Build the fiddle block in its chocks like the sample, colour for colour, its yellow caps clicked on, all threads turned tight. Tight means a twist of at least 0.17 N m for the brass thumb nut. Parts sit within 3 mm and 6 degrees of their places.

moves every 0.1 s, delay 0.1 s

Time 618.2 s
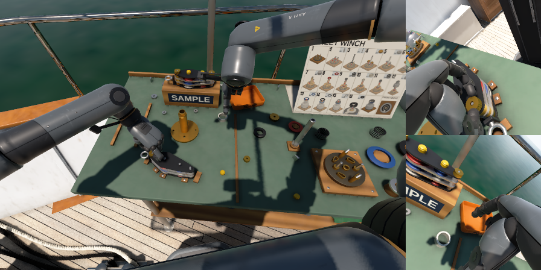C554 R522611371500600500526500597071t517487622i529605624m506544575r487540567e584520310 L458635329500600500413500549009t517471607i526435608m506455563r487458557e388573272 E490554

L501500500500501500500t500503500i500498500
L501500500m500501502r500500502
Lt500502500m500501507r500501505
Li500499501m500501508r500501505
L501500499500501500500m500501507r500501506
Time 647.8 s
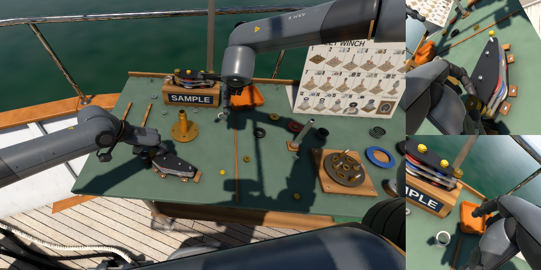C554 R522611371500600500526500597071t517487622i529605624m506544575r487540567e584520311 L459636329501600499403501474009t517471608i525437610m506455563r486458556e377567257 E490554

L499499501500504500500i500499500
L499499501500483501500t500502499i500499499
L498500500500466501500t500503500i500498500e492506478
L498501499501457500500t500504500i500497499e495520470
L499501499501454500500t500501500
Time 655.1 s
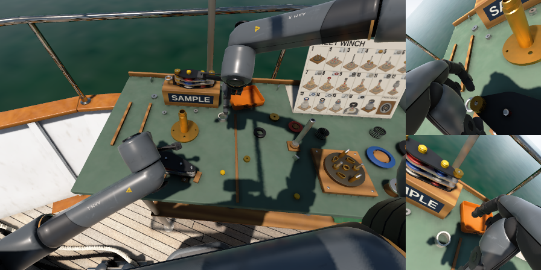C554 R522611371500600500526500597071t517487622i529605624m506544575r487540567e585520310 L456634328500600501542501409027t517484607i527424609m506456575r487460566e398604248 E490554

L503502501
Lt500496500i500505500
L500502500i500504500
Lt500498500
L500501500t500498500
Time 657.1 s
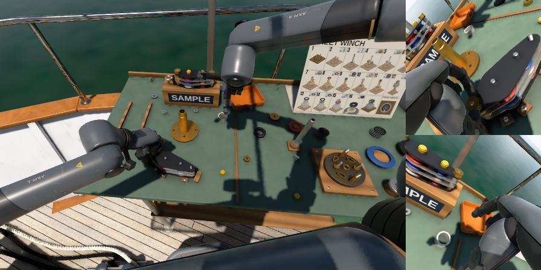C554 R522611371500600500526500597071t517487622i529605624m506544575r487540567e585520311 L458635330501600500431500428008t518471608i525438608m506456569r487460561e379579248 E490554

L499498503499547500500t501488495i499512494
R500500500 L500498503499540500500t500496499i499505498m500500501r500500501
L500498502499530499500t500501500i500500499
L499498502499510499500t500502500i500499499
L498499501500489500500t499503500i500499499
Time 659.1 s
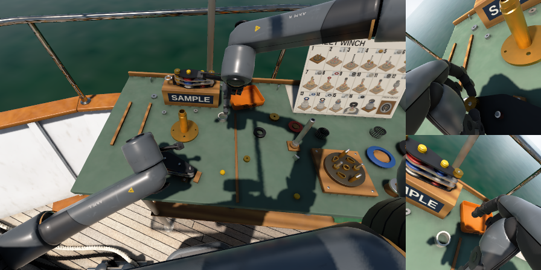C554 R522611371500600500526500597071t517487622i529605624m506544575r487540567e584520310 L457635329501600501537501407011t517473607i526436609m506456575r487460567e395601249 E490554

L498501502498540500500t501492497i499508496m500501497r500500497e467468489
L499500501499544499500t502485494i499511493m500500497
L498500502499544499500t502482492i499514491m500500497r500500497
L498499502499545499500t501481492i499515491m500500497r500500497
L498499503499545499500m500500497r500500497
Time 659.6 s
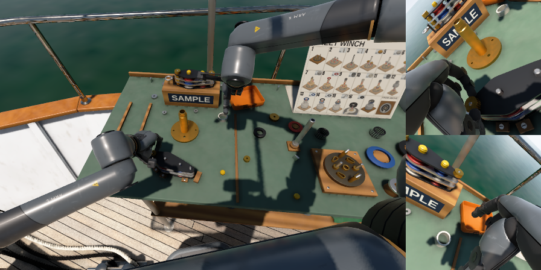C554 R522611371500600500526500597071t517487622i529605624m506544575r487540567e584520311 L458636329500600500469500405009t518472607i525437608m506456572r487460564e383588246 E490554

L498498504499545499500m500500497r500500497
L497498504499545499500t501483492m500500497r500500497
L497498505499544499500t500485493i499514492m500500497
L498498504499543500500t499488495i499511494r500500498
L499497503500538499500t499496498i500505498m500500501r500500501
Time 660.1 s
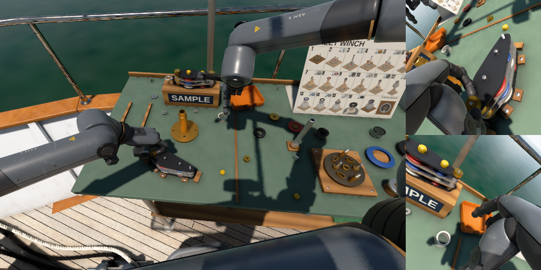C554 R522611371500600500526500597071t517487622i529605624m506544575r487540567e584520311 L458636330500600499409500458008t520471608i525436609m506456567r487460559e377569255 E490554

L500497502499530499500t500501501i500500499m500500502
L501498501499518499500t500502501i500499500
Lt500503501i500499499
L500499499t500503500i500499499
Lt500503500i500498500
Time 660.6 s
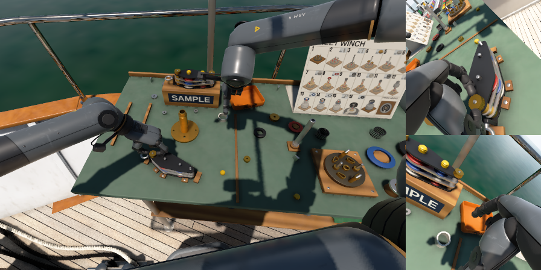C554 R522611371500600500526500597071t517487622i529605624m506544575r487540567e585520310 L459636330501600499400501494011t519473608i526434609m506456568r487460560e380567263 E490554

hold
Li500499500
L500500499t499500500m500500503r500500503
L500501496500501500500t499500500m500500505r500500505
L500501495500497500500m500500505r500500505
L500501497501487500500
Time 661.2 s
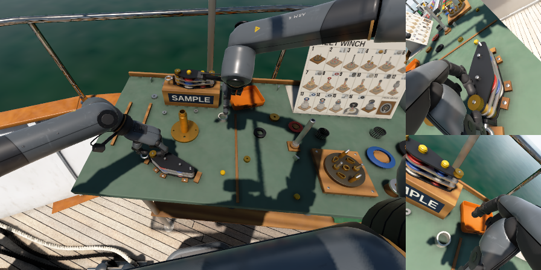C554 R522611371500600500526500597071t517487622i529605624m506544575r487540567e585520310 L459636329501600499400501494014t518475608i526432609m506456571r487460563e380567263 E490554

L499501499501475501500t499500500m500500502r500500502
L499501500501464501500
L499500500501458500500
L501500499501456500500
L502500499502455500500
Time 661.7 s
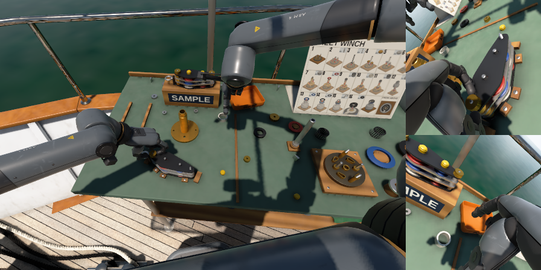C554 R522611371500600500526500597071t517487622i529605624m506544575r487540567e585520310 L458636329500600499415499447014t517475608i526432609m506456575r487460567e377567254 E490554

L501501500502455500500
L500501500502455501500
L501501500502455501500
L501500500501455501500t500498499i500501499
L500500500501454501500t501496499i500503499m500500498r500500498
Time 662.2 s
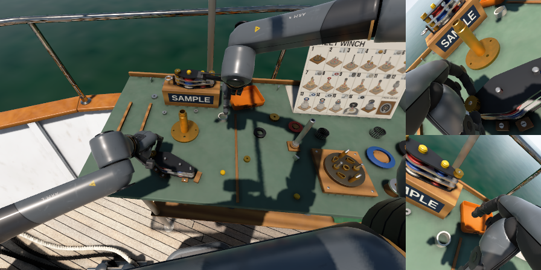C554 R522611371500600500526500597071t517487622i529605624m506544575r487540567e585520311 L458636329502600500491500400014t517475608i526432609m506456575r487460567e386591247 E490554

L500500499501458502500t501492497i500507497m500500497r500500497e532533513
L500500499501466502500t501487495i499512495m500500497r500500497
L500500500500482501500t501487495i499511495m500500497r500500497
L499500500500503501500t503484494i499514493m500500497r500500497
L499500500499521500500t504484493m500500497r500500497
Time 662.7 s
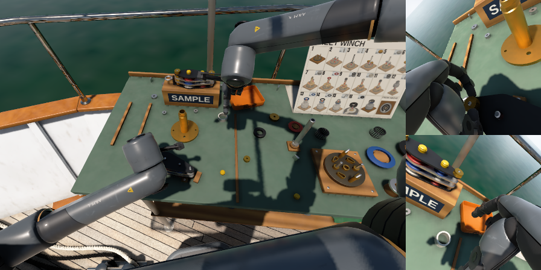C554 R522611371500600500526500597071t517487622i529605624m506544575r487540567e584520310 L458636329501600501545500411008t516470607i526436607m506456571r487460563e396601251 E490554

L499501501498534500500t504482492i499517491m500500497r500500497e471473491
L499501501498541500500m500500497
L500500501500497500500m500500497r500499497
Lm500500497
hold
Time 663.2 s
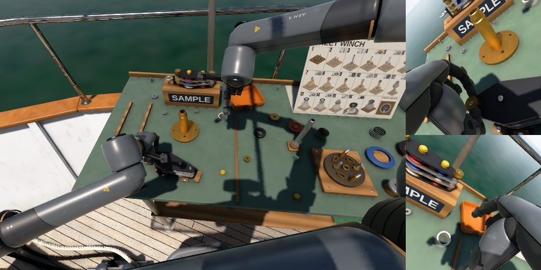C553 R522611371500600500526500597071t517487622i529605624m506544575r487540567e585520311 L458635329501600500512500401008t518470608i525436608m506456566r487459559e389594248 E490554

L499501500m500499498r500499499
hold
hold
Lt504484493i499515492r500499500
L499501501499499500500t502493497i500507497
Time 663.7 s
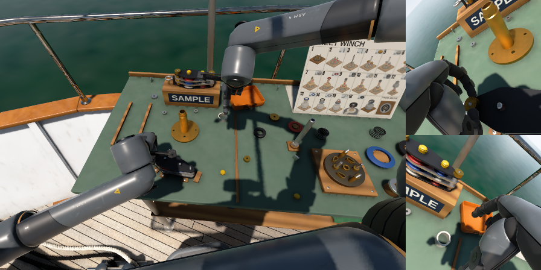C554 R522611371500600500526500597071t517487622i529605624m506544575r487540567e585520311 L458635329501600501521501402008t516470607i525437608m506455563r487458557e391596249 E490554

Lt500501500i500499500r500501500
L499501500500499500500t500501500r500501500
Lt500502500i500498500
Lt500502501i500497500
Lt500503501i500497500
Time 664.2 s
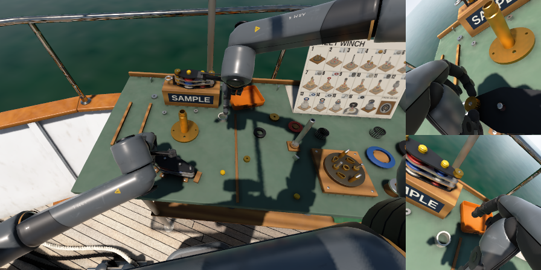C554 R522611371500600500526500597071t517487622i529605624m506544575r487540567e585520311 L458635329501600501523501403010t516472607i526435608m506455563r487458557e391597248 E490554

Lt500502500
Lm500501501r500500501
Lm500501503r500500502
Lt502500500m500501511r500502510
L499499501i500501501m500500507r500501506
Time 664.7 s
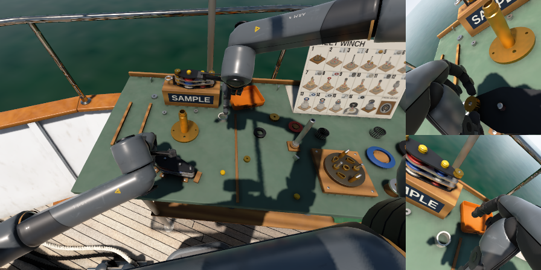C554 R522611371500600500526500597071t517487622i529605624m506544575r487540567e585520310 L458636329501600501523500403014t516475608i526432609m506456566r487458558e391597248 E490554

L498499501t501497500i500502501m500500507r500501506
Lt500495500i499505500
L499500500t500499500i500506500r500500502
Lt500501500i500505500
Lt500498498i500503498
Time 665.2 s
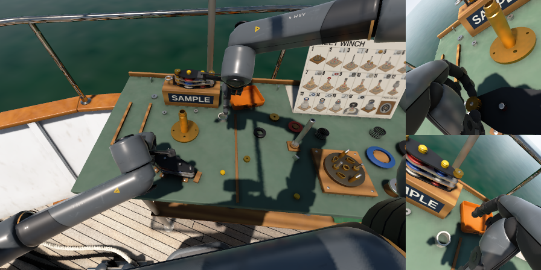C554 R522611371500600500526500597071t517487622i529605624m506544575r487540567e585520311 L457635329501600501523500403010t517473608i525437610m506456575r487460566e390596248 E490554

Lt501489496i499509495m500500498r500500498
Lt501485494i499512493m500500497r500500497
Lm500500497r500500497
L500500500500502500500t502486495i499513493m500500497r500500497
L500500500500508500500m500500497r500500497
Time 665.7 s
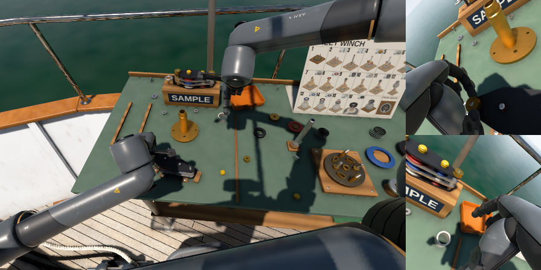C554 R522611371500600500526500597071t517487622i529605624m506544575r487540567e585520311 L457636329501600501522501403008t517472607i525438609m506456572r487460563e390596248 E490554

L500500500499515500500t502485494i499514492m500500497r500500497
L500500500499519500500t502483493i499516491m500500497r500500497
L500500500499519500500t502481492i499518490m500500497
L500500500499515499500t501480491i498518489m500500497r500499498
L500500500500510499500m500500497r500499498
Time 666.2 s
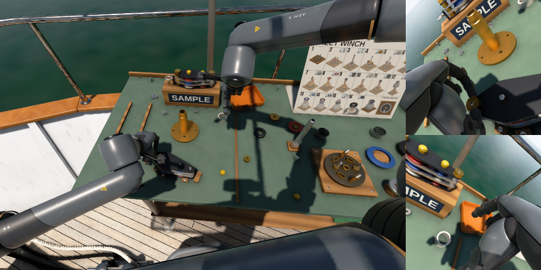C554 R522611371500600500526500597071t517487622i529605624m506544575r487540567e585520310 L457635329500600500495500400008t519472608i525438609m506456567r487460559e385591247 E490554

L500500500500507500500
L500500500500507500500
L500500500500498500500m500499499r500499499
hold
hold
